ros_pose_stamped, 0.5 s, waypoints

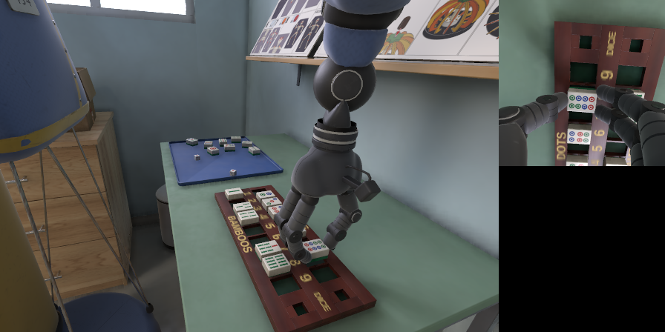R 616 -355 850, 0 0 -100, -100 -8 0, 36, tips 0 -30 176, 15 29 178, -15 28 178. Camera 405 -655 1141, 25 88 -40, 96 -26 3
pose: {position: {x: 0.6161, y: -0.3553, z: 0.8498}, orientation: {x: -0.736, y: 0.677, z: -0.001, w: 0.002}}
gripper: {position: 0.0360}
thumb: {thumb_x: 0.0000, thumb_y: -0.0299, thumb_z: 0.1764}
index: {index_x: 0.0152, index_y: 0.0286, index_z: 0.1776}
middle: {middle_x: -0.0152, middle_y: 0.0284, middle_z: 0.1779}

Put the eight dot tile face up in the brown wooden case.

pose: {position: {x: 0.6166, y: -0.3552, z: 0.8445}, orientation: {x: -0.739, y: 0.673, z: -0.001, w: 0.002}}
gripper: {position: 0.0211}
thumb: {thumb_x: 0.0000, thumb_y: -0.0244, thumb_z: 0.1751}
index: {index_x: 0.0152, index_y: 0.0240, index_z: 0.1762}
middle: {middle_x: -0.0152, middle_y: 0.0244, middle_z: 0.1768}
